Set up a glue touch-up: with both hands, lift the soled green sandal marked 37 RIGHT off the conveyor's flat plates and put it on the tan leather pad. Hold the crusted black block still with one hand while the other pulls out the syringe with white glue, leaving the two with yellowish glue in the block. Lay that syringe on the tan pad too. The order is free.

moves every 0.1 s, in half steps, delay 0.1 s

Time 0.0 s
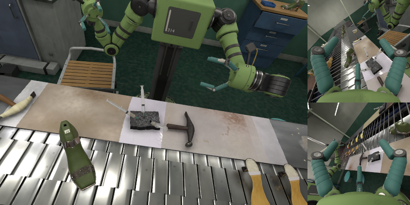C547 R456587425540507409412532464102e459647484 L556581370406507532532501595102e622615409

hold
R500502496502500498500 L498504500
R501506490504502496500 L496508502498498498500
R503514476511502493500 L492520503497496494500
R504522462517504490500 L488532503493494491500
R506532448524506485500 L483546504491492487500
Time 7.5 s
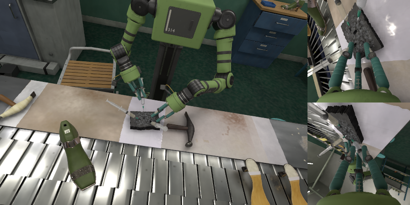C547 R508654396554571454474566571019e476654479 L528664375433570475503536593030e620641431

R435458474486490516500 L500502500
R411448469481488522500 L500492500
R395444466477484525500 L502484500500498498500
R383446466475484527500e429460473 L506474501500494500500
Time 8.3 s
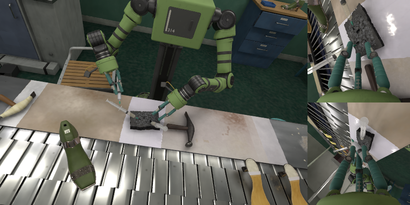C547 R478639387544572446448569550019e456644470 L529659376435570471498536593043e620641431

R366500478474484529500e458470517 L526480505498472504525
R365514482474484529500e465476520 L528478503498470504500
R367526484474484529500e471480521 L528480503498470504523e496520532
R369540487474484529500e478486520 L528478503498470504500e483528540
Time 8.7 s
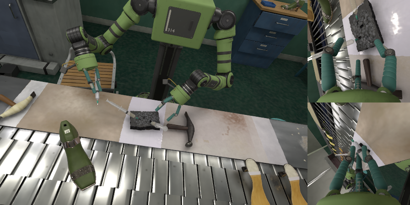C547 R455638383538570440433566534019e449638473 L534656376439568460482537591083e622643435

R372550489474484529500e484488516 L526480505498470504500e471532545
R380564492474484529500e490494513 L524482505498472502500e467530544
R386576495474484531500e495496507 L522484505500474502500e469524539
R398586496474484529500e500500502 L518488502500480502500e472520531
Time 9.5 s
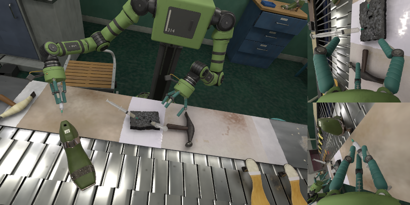C547 R417660380530561427411546501019e445636474 L540650377449566444457537582097e615651447

R484554500
R494534499
R498520500500500502500
hold
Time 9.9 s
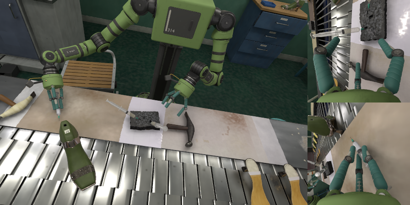C547 R413670380529560425409541497019e446636473 L541650377449566444457538582097e614651447

R500506500500500500513
hold
hold
hold
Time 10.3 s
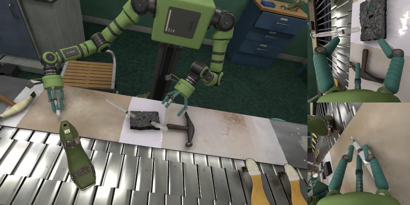C547 R413671380529559425409540497032e446636472 L541650377449566444457538582097e614651447

hold
hold
R500498502
R500492504
R499480506500498502500
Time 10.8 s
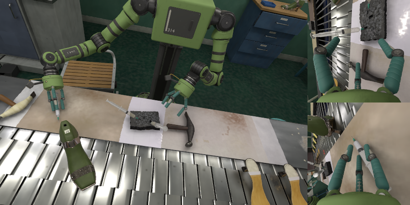C547 R413671380529559425409540497033e446636473 L541650377449566444457538582097e614651447

R500470504499494506500
R504464496499488512500
R512466487498484518508
R521470474499476524500
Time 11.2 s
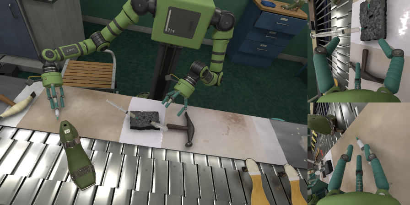C547 R413667381529560426408538494033e444635474 L541650377449566444457538582097e614651447

R526474465498472530520
R529476459498468532500e494484465
R529478457498468534515
R529478457498468534500
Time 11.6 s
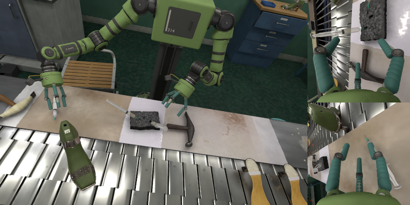C547 R417662376530564430405523480053e443633470 L541650377450566444457538582097e614651447

R529478457498468534516
R529478457498468534500
R529478457498468534516
R529478457498468534500
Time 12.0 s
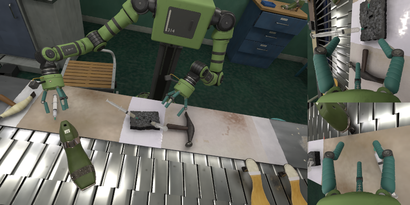C547 R422659368530570435408504462078e442629464 L541650377450566444457538582097e614651447

R529478457498468532514
R529478457498468532500
R529478457498468532500
R529478457498468534500
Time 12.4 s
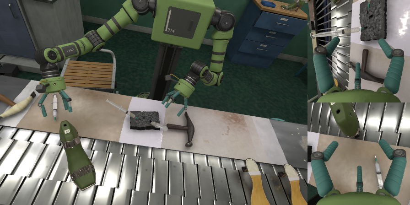C547 R427655361528575440418486445102e442625457 L541650377450566444457538582097e614651447

R529478459498468534500
R527480461498470532500
R524482467497474526500
R517486474498480520500
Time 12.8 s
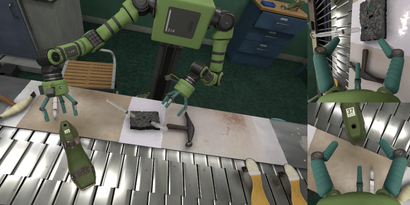C547 R432651354524579444434471431102e443621450 L541650377449566444457538582097e614651447

R512490483498486514500
R507494491
hold
hold
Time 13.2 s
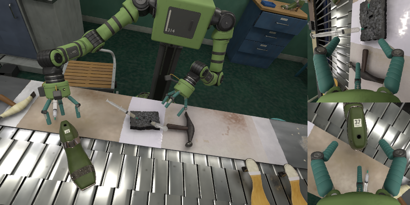C547 R434649351521581445444464425102e443619446 L541650377449566444457538582097e614651447

hold
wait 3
R502498504
hold
hold
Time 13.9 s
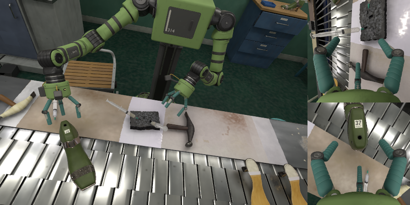C547 R435649351521581445444464425102e444619446 L541650377449566444457538582097e614651447

hold
hold
R501510494
R503518488e514506487
R509534479
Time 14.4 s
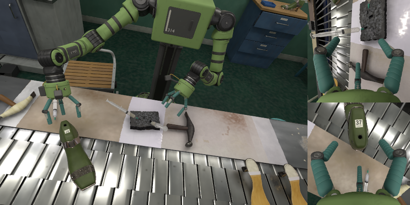C547 R434649351521581445444464425102e443619447 L541650377449566444457538582097e614651447

R511542471
R512548469
R511544471
R509534477
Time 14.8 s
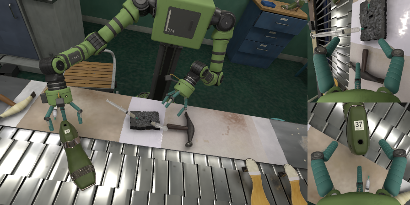C547 R436656347521581445444464425102e447620443 L541650377450566444457538582097e614651447

R506522485
R503512490
R502506496500500500460
R500504500500500500460
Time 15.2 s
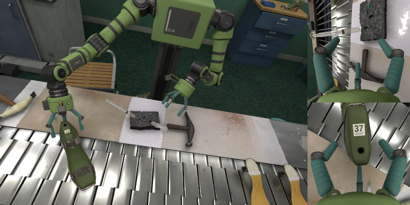C547 R437660343521581445444464425102e449620440 L541650377449566444457538582097e614651447

R500502500500500500460
R500502500500500500470
hold
hold
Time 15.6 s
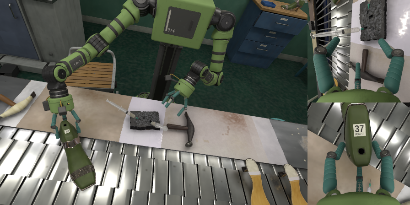C547 R438661343521581445444464425072e450620440 L541650378449566444457538582097e614651447

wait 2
R506502499500504500500
R514504500500508500500
R530504500500518500500
R544504499500526500500
R563504497500534500500
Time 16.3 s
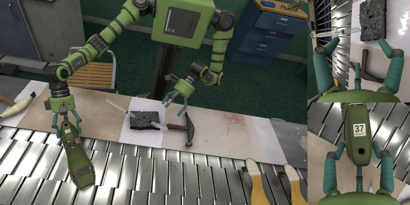C547 R439661344519581444442464427072e450622442 L540650378450566444457538582097e614651447

R575504497500538500500e530546518
R581504497500540500500e539544509
R583504496500540498500e548540500
R583504494500540498500e545530491
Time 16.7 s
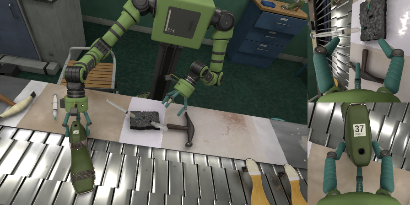C547 R449661344505581441427463442072e453629445 L540650378450566444457538582097e614651447

R584504492500540498500e536516484
R584504490500540498500e527504477
R584504490500540496500e524494471
R584504490500540496500e529488463
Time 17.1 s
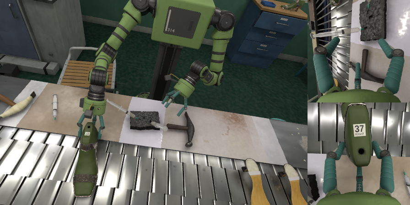C547 R461661343490580441415462463072e460633444 L541650378450566444457538582097e614651447

R586504490500540496500e525478457
R586504490500538496500e522464448
R586504490500538496500e523456442
R586504492500538496500e531452439
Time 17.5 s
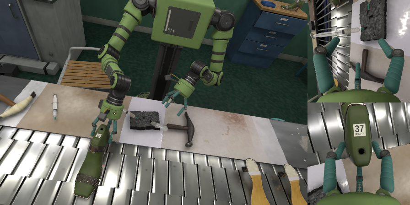C547 R474661342475580446408462486072e464630437 L540650378450566444457538582097e614651447

R583504494500538496500e545456439
R585504494500538496500e559460443
R585504496500538496500e573466448
R581504497500536496500e576470455
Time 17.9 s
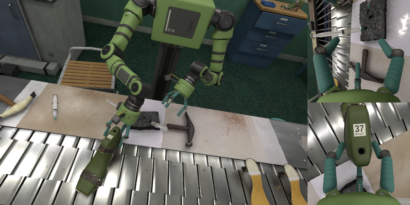C547 R486661341463580454408462509072e471622427 L540650378450566444457538582097e614651447

R575504499500532496500e573474464
R564504502499524494500e559480475
R552504504499516494500e542486485
R538506504499508494500e523492493
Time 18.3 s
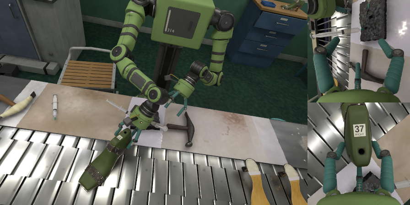C547 R496661340453580462412461528072e483617419 L540650377450566444457538582097e614651447

R524506505500504496522
hold
hold
R502498498
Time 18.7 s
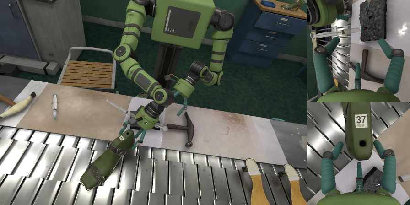C547 R500661341453580464412463531090e486616418 L540650378450566444457538582097e614651447

hold
hold
hold
hold
